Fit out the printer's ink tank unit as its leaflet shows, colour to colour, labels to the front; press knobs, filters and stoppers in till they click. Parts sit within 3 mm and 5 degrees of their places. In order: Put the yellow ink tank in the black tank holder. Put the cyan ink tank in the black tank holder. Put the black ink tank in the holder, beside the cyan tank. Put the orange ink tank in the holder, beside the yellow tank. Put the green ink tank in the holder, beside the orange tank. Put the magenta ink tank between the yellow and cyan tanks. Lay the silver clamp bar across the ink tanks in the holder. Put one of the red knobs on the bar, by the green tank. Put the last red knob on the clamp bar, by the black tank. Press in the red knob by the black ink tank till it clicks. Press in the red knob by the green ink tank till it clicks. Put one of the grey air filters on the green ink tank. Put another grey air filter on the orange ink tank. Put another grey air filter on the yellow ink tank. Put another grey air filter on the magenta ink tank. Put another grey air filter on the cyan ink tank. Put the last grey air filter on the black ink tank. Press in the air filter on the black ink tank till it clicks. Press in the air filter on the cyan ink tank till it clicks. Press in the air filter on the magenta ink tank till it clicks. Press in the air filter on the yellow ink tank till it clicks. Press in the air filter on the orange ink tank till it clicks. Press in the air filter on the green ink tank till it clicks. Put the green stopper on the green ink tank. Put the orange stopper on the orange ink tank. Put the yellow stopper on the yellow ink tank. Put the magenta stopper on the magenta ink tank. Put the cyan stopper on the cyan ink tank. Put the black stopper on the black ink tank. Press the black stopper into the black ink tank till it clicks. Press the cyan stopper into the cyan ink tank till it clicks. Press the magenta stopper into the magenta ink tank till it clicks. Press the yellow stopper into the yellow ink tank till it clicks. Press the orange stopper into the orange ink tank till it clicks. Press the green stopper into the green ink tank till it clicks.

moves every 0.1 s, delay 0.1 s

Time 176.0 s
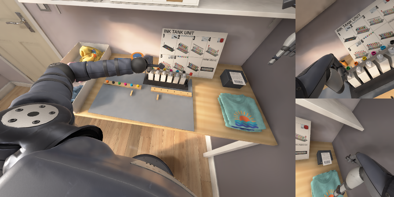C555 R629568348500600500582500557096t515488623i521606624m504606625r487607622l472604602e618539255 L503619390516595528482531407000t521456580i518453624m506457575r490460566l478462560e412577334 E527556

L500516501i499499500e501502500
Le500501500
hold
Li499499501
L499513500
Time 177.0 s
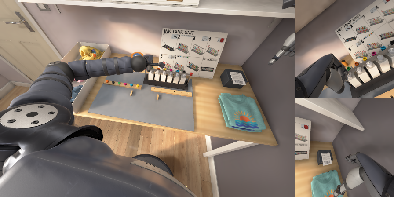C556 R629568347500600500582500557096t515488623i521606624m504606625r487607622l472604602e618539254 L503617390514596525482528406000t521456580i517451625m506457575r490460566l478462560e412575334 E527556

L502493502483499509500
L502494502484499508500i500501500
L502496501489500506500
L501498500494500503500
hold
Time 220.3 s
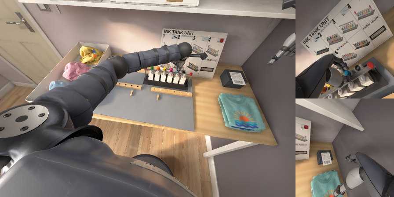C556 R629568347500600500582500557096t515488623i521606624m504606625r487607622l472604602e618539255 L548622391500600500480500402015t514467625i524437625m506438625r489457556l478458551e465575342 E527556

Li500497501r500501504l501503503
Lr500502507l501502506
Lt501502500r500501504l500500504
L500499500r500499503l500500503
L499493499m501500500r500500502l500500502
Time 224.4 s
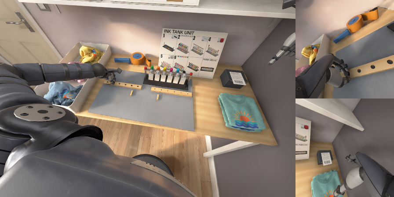C556 R629568347500600500582500557096t515488623i521606624m504606625r487607622l472604602e618539255 L436644387500600500506500400012t515470625i524442626m507443626r490459566l479461560e383561314 E527556

Lt501488497i499507498m499503497r500500497l500500497
Lt501490497i499506498l501500497
Lt501491498r500500497
L500496500r500500497l501499497
L500490500t501491498
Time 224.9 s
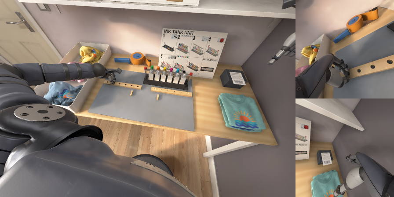C556 R629568347500600500582500557096t515488623i521606624m504606625r487607622l472604602e618539255 L436644387500600500506500400010t515468624i525444626m506442625r490460563l479461557e383561314 E527556

L505481500r500500497
L512473500500501500500t502490497i498506498r500499497l500500498
L526469501500502500500
L541470501500503500500r500499497l500500498
L553474502500503500500t502490497i498507498m500504499l500499498e521512523
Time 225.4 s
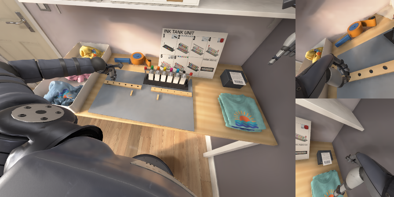C555 R629568348500600500582500557096t515488623i521606624m504606625r487607622l472604602e618539255 L442634388500600500505500400010t515467624i524444626m506442625r490459559l479460553e383559315 E527556

L559476502500503501500t502489497r500499498
L561476502500504501500
L560476501500504500500r500499499l500499499
L560476502500504500500i498508497m500505498
L560476502500504500500
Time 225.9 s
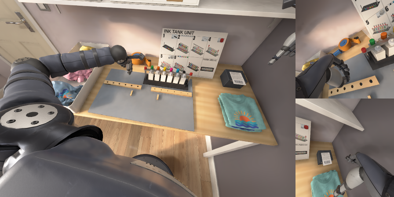C556 R629568347500600500582500557096t515488623i521606624m504606625r487607622l472604602e618539255 L472620388500600500498500400010t515467624i524443626m506442625r490458556l478459551e398567328 E527556

L561478502500504500500
L561480502500504500500e550502524
L562485502501504500500e553500521
L563490502501504500500e556501517
L564495501500504500500e558501513
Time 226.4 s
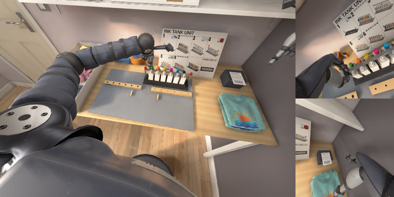C556 R629568347500600500582500557096t515488623i521606624m504606625r487607622l472604602e618539255 L505610389500600500491500400009t515468624i524444626m506443625r490458556l478458550e425570341 E527556

L564499501500504499500
L564501502501504499500
L564502502501504499500
L561506502501503500500
L555512501500503500500
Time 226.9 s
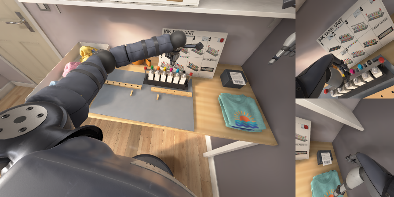C556 R629568347500600500582500557096t515488623i521606624m504606625r487607622l472604602e618539255 L539609389500600500483500401009t515468624i524444626m506443625r490458556l478458550e457570344 E527556

L541518501e540500490
L525520501501502499500
L510517502
L502512501
Lt501488496m500504498
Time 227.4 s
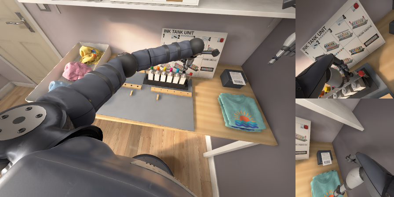C556 R629568347500600500582500557096t515488623i521606624m504606625r487607622l472604602e618539255 L558618389499600500480500402009t515468624i524444626m506443625r490458556l478458550e476572339 E527556

hold
hold
L500501501
L501501502
L501503502
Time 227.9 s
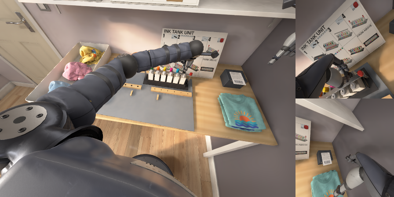C555 R629568347500600500582500557096t515488623i521606624m504606625r487607622l472604602e618539255 L558618390500600500480500402009t514467624i524444626m506442625r490458556l478458550e476572339 E527556

L501504501
L500506500
L500505500
hold
hold
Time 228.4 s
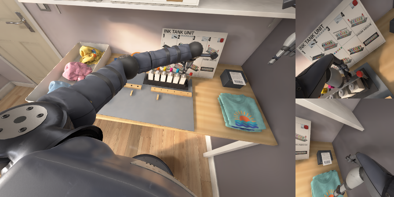C556 R629568347500600500582500557096t515488623i521606624m504606625r487607622l472604602e618539255 L559621390500600500479500402009t514467624i524444626m506442625r490458556l478458550e476573339 E527556

hold
L499502500
L499504500t502491498i499506498m500503499
Lt501497499i500502499m500501499
Lt500501500i500499500m500499500
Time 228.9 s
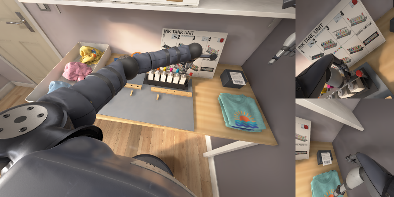C555 R629568347500600500582500557096t515488623i521606624m504606625r487607622l472604602e618539255 L558622390500600500480500402010t514468624i524444626m506442625r490458556l478458550e476573339 E527556

Lt500502500i500497500m500498500
Lt500503500i500496500m500496500
Lt500504500i500496500m500495500
Lt501507500i500490500m500492500r500500503l500501503
Lt501503500r500501504
